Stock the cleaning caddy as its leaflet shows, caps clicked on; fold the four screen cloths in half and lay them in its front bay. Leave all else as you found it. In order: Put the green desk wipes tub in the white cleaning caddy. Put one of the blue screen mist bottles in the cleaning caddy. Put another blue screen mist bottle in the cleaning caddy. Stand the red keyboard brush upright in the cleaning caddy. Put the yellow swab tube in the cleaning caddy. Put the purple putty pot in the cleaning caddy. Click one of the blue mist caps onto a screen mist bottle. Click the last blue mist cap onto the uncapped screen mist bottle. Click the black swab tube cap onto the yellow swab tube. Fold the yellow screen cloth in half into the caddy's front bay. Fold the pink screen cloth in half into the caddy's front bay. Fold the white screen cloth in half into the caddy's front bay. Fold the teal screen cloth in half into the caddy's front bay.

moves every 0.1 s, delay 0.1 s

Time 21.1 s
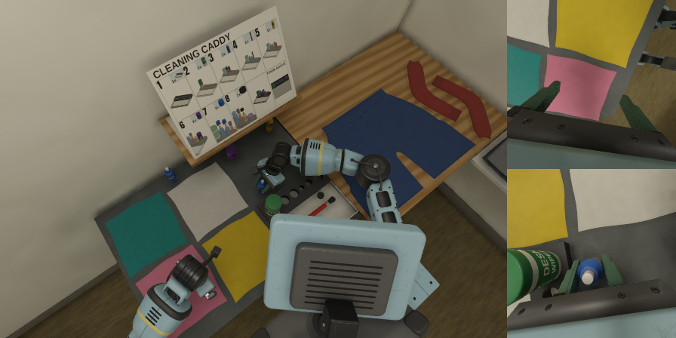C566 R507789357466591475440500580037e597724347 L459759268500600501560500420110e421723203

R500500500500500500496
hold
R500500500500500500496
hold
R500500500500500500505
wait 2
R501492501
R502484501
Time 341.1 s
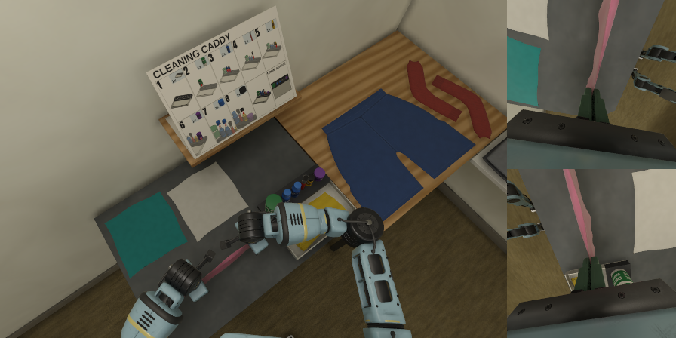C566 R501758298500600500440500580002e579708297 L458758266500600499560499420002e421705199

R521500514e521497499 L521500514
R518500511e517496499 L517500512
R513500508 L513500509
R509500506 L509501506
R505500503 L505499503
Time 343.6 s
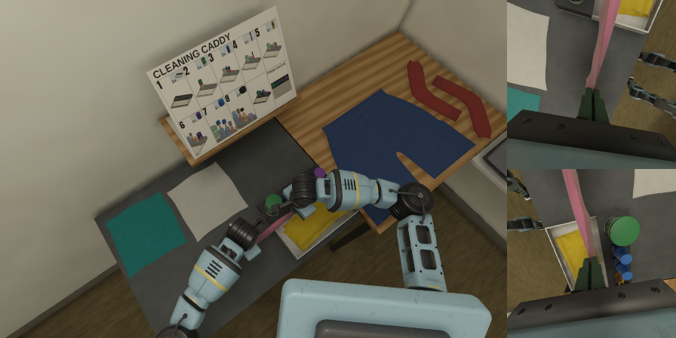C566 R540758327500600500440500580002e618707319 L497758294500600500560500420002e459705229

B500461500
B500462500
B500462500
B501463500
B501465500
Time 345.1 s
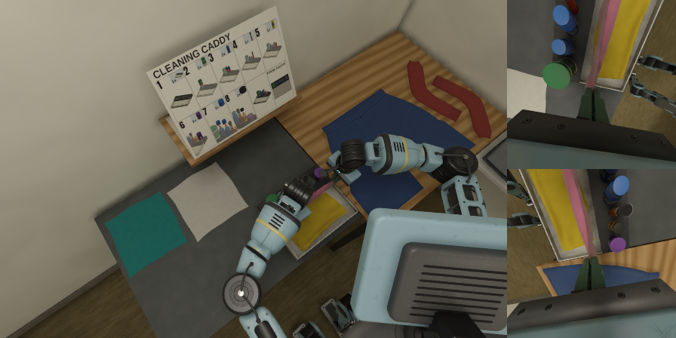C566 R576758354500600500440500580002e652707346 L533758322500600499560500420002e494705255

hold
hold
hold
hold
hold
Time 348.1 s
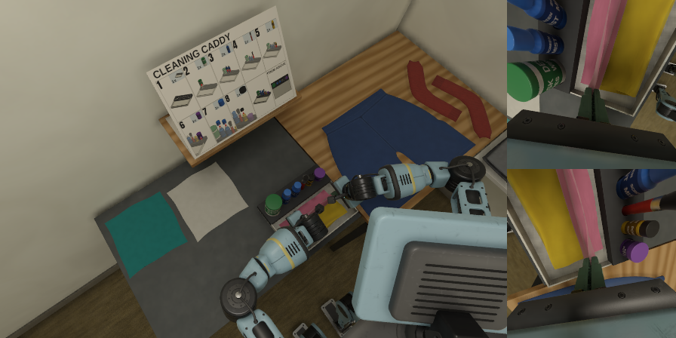C566 R580783346482595525443469576002e667718341 L537783314482595525557531424002e490717250

R506507493505500505500 L505507493506500505500
R505508492506500504500 L506507492506500505500
R505507493506500504500 L506507492505500504500
R505507493506500504500 L506507493505500504500
R506506493506500505500 L505507493506500505500
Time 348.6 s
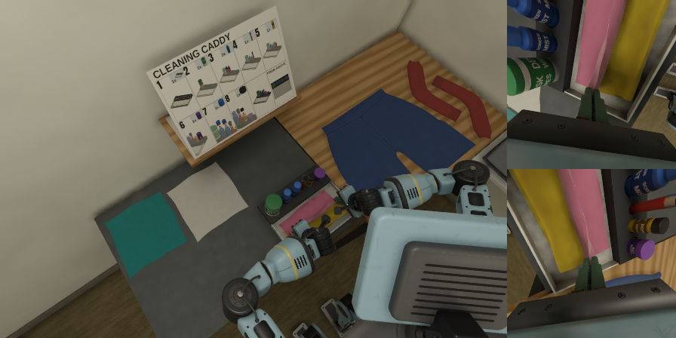C566 R583787343474590535446457572002e672721339 L540787310474590534554543428002e491720250

R506506492506500505500 L505507493506500505500
R506507492506500504500 L506507492506500504500
R505507492506500504500 L505506492506500504500e505504503
R505506492505500505500 L505506492506500504500e506504504
R505505493505500504500 L505505494505500504500
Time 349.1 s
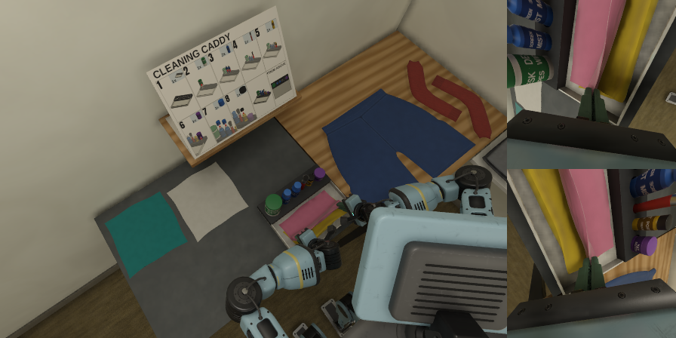C566 R586791338467584544450445567002e676725336 L543791306467584544550555433002e494722252

R505504494505500503500 L505505494504500504500
R503503495503500503500 L503503496504500503500
R502503496502500502500 L502503497503500502500
hold
L501500499
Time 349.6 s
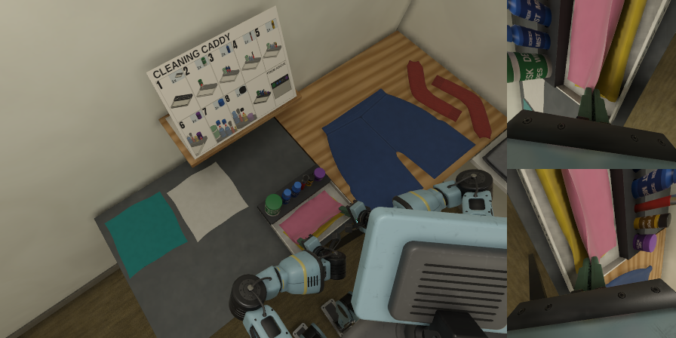C566 R588793336463579549453439563002e678727334 L545793304463579550547562437002e496725252

hold
L500500500
R500500500500500500518 L500500500500500500518
R500499500
R500498500 L500499500
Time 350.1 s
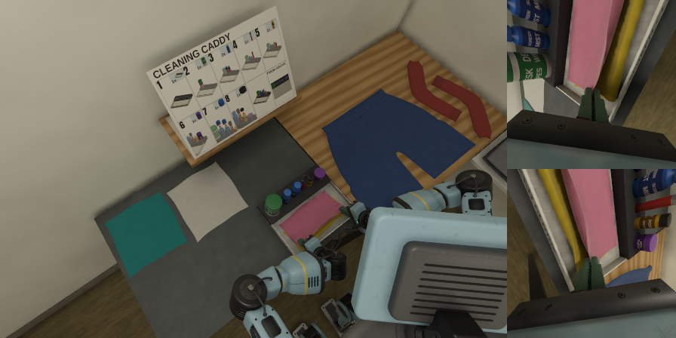C566 R588793336463579549453439563015e678727334 L546793303463579549547562437015e496725252

hold
R500499500 L500498500
R502496498 L501495498499500500500
R504492495499499499500 L503491496498500499500
R506487493497499498500 L506487494497500498500
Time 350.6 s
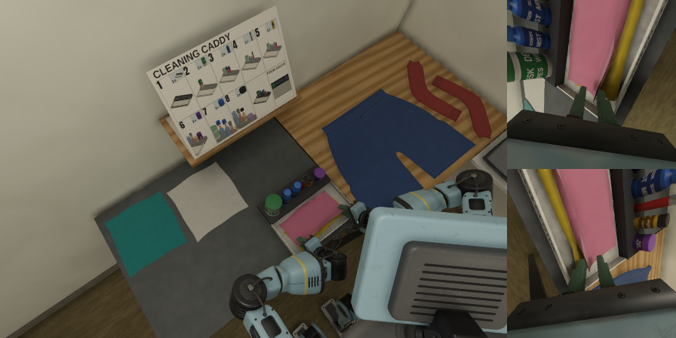C566 R589791335463579549452439563020e679726334 L546791303463579549547561436020e496724253

R507483494495500497500 L506483493496499497500
R505481496492500494500 L504482495492499494500
R502482498489500491500e494483508 L502482497489500492500
R499482499489500491500e490483509 L499482498488500491500
R496482499490500492505 L497481499489500492505
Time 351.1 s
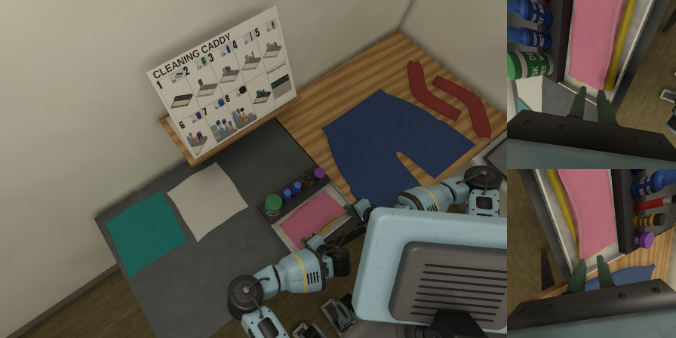C566 R591782333472588537447453570020e678718337 L548782300471588537553547430020e492719251

R494482499491500493500 L495481500491500493500
R491482499492500494508 L492482500492500494506
R489482499493500494500 L490482500493500494500e489487494
R489482499493500494512 L490482500493500494504
R490482500493500494500 L490481500493500495500
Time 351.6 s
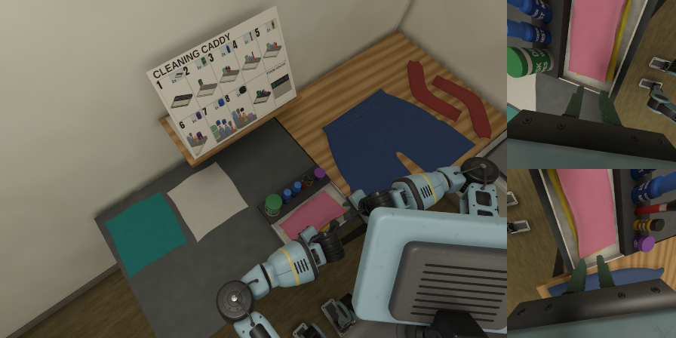C566 R587772332483596523442471576021e669714341 L544772300483596523558528424033e486713248

R490482500493500495508 L490481500493500495503
R488483499493500495500 L489483499493500495500
R485485498494500496500 L486485498494500495500
R482490497496500497500 L482490497495500497500
R480494496498500498504 L480495496497500498504
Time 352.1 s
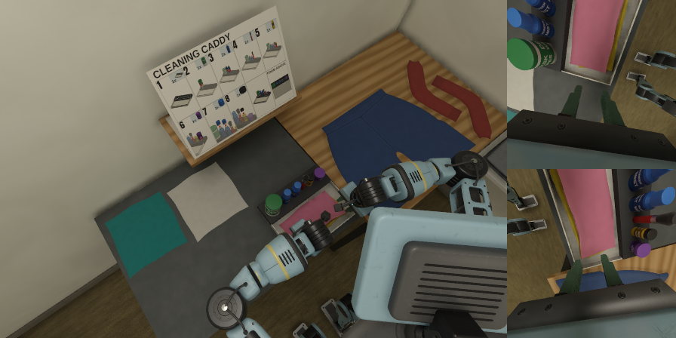C566 R580763331491599511440486579035e658711344 L538763300492599511560513421036e482709244

R479497496498500498500e474497504 L479497496498500499500
R479497496498500498500 L479497496498500499500
R478497496498500499500 L479497496498500498500
R478498496498500499504 L479497495498500498504
R478497496498500498500 L478497495498500499500
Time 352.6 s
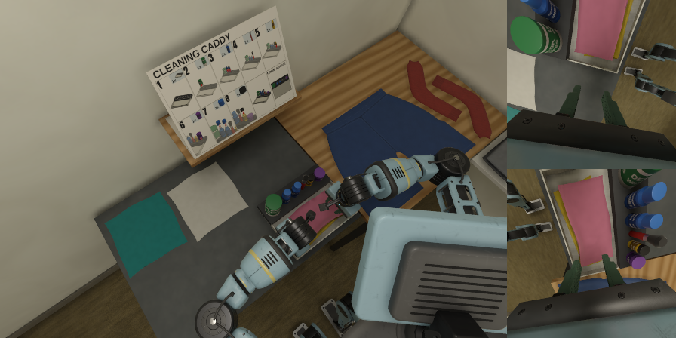C566 R568761329494600507440491579043e645711346 L526761297495600507560508421044e475708236

R479496496 L479497495498500499500
R479497496498500499500 L479497496498500499500
R479497496498500499504 L479497496498500498504
R478497496498500499500 L479497496498500498500e492495488
R478496496499500499500 L479497495498500499500
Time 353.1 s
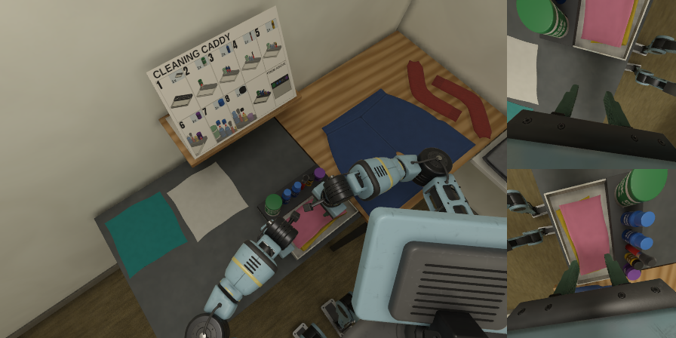C566 R557760326497600503439496579047e632710345 L515759295498600503560503420048e471707229

R481497496499500499500 L481497496498500499500
R483497496498500499503 L483497497
R487498497 L488498498499500499500
R492499499 L492498498499500499503
R496500500500500499500 L496499499
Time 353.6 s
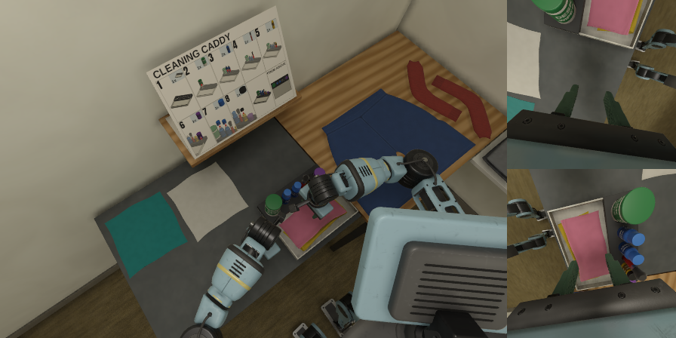C566 R548758324499600500439499579050e623710343 L506758293500600500560500420048e468706225

hold
R500500500500500500500
hold
hold
hold
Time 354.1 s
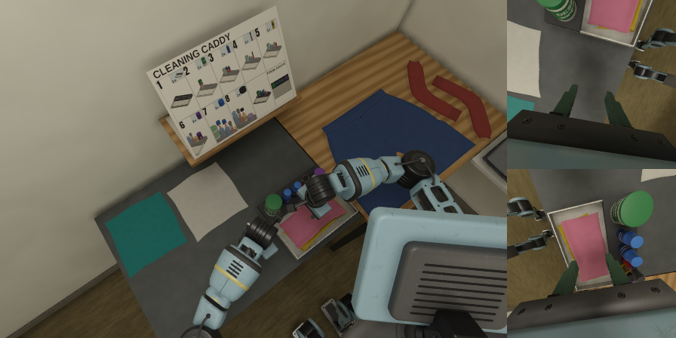C566 R548758324500600500439500580050e622710343 L506758293500600500560500420051e468706225

B502501500
B508506500
B516513500
B525520500
L496502500 B533525500
B539529500
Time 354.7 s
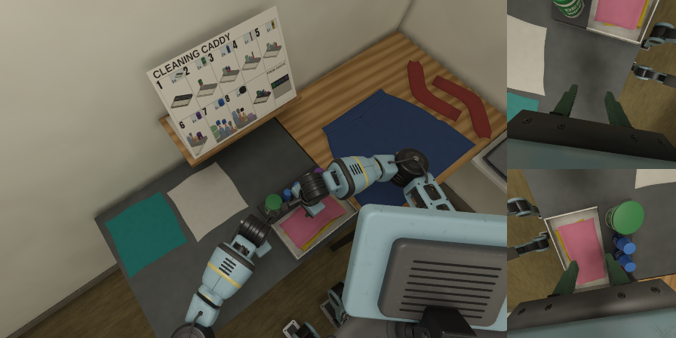C566 R538758327499600500439500580050e610710347 L496758295500600500560500420051e456706228

B542532500
B544535500
B545535500
B544534500
R500500500 B540531500
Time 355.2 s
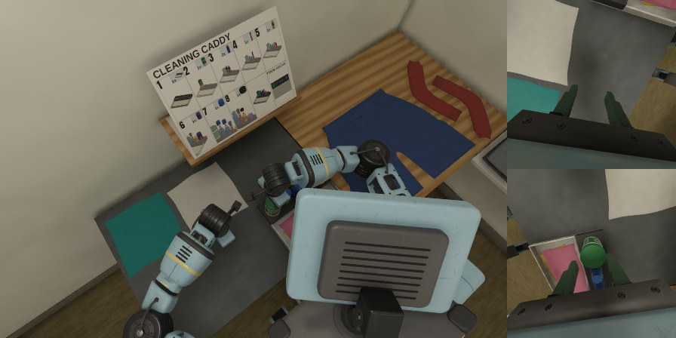C566 R509758335500600500439500579050e582710354 L467758303500600500560500420051e428706236

B536528499
B529522500
B522517500
B513510500
hold
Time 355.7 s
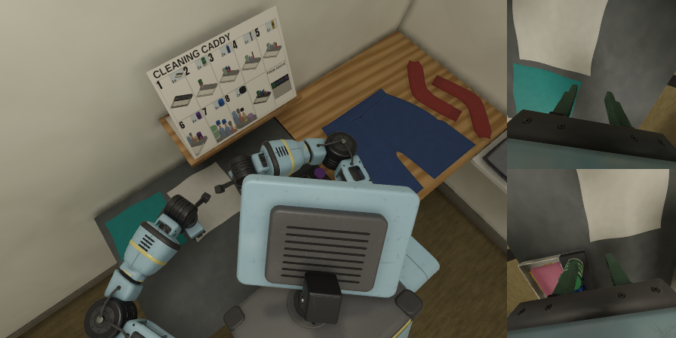C566 R489758340500600500439500580050e564710359 L447758309500600500560500420051e410706241

hold
R502500500 L502500500 B500500500
R500506501 L500506501
R498514502 L497514502
R498522503500501500500 L497522502500501500500
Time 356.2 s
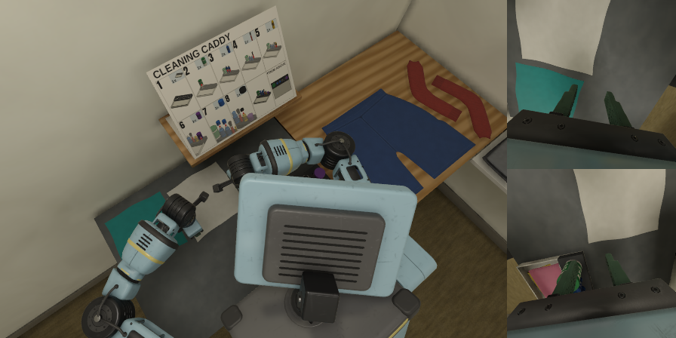C566 R489760341500600500439500580050e564711359 L447760309500600500560500420051e410708241

R500525504 L499526503
R500527504500501500500 L499528503500501500500
R499528504499502499500 L498529503500501500500
R498528504 L497528504
R498528504500501500500 L497528504500501500500
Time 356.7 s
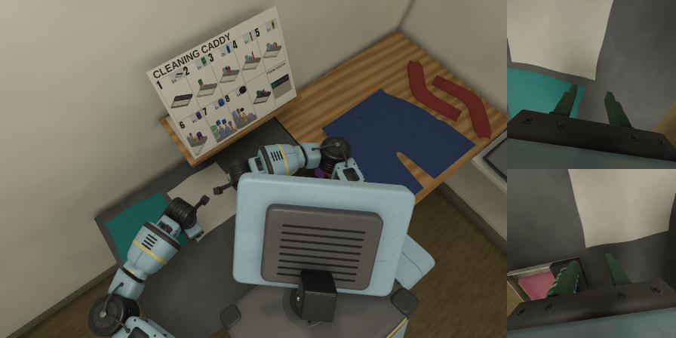C566 R489774343501600499442501581050e564719358 L446774311500600500559500419051e411716242

R499528504 L498528504
R498527505500501500500 L497528504501501500500e503510502
R496526507e497509497 L495527506501501500500
R494526509500501500500e495508496 L493525509
R491522513e492507495 L491522513
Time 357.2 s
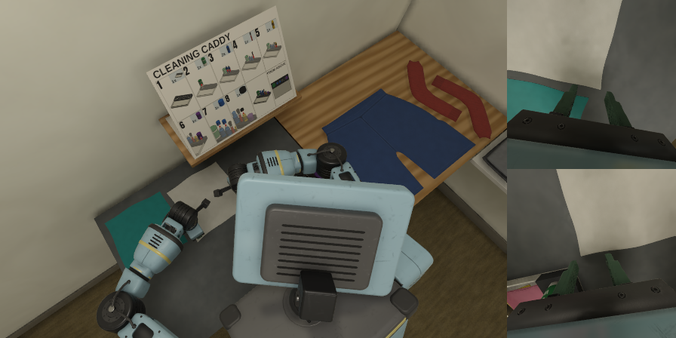C566 R487789346501600499443501582050e563725356 L444789313500600500557500418051e414722244

R488519516 L489519516
R487513518 L486513519
R486507519 L484508521
R485502520 L484504523
R485501520 L484502523
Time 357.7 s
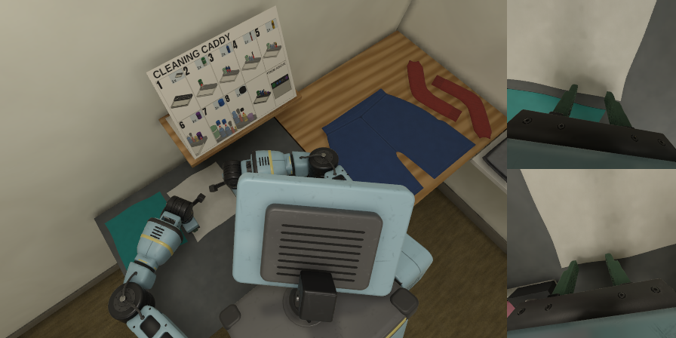C566 R481796355501600499443502582050e555727353 L437797323500600500557500418051e419725250

R486501518 L485501521
R488501516 L487500518
R491500512 L490500514
R494500508 L493500510
R497500504
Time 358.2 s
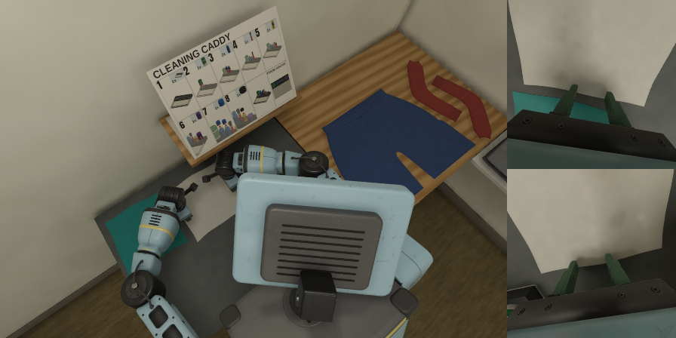C566 R475797363501600499443502582050e548726350 L430797332500600500557500418051e425725257

L499500501
L499500500
hold
R500501500 L500501500
R501504501 L501504499
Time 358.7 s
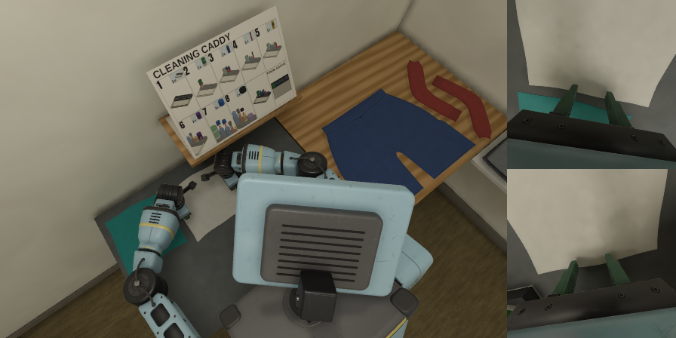C566 R474797363501600499443501582050e548726349 L429797333500600500557500418051e425725258

R502507501 L502507497
R502509501 L501508498
R501508501 L500508499
R500505500
hold
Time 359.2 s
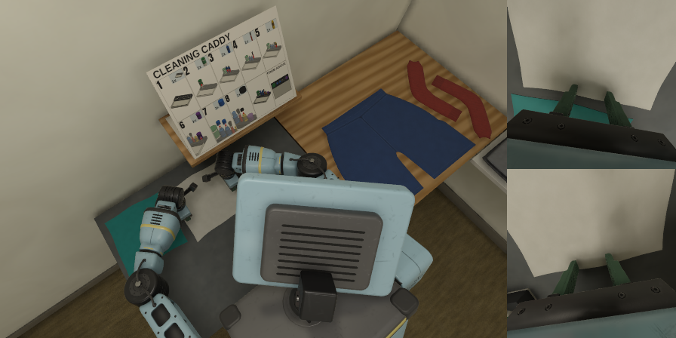C566 R475801364501600499443502582050e548728349 L430801332500600500557500418051e426727257

R500500500500500501500 L500500500
hold
hold
hold
R500501500 L500502500
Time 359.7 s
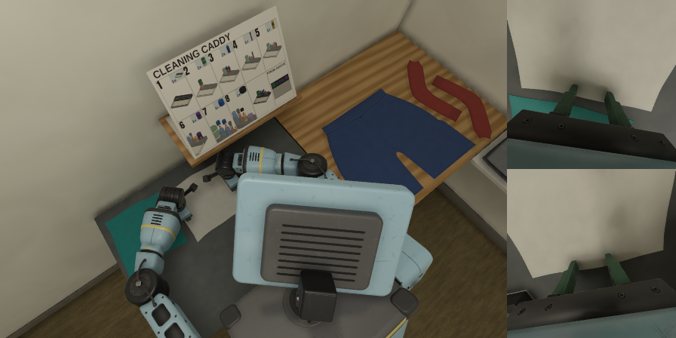C566 R475801364500600499443501582050e549728349 L430801332500600500557500418051e426727257

R500503500 L500503500
R500504500 L501504500
R500503500 L500504500500500500497
R500503500
R500504500
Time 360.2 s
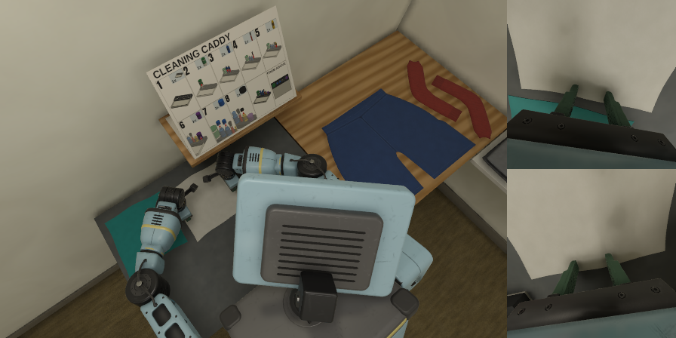C566 R475802364500600499443501582050e548729349 L430801332499600500557501418049e426727257

hold
R500504500
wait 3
R500504500499500499500
hold
hold
R500503500
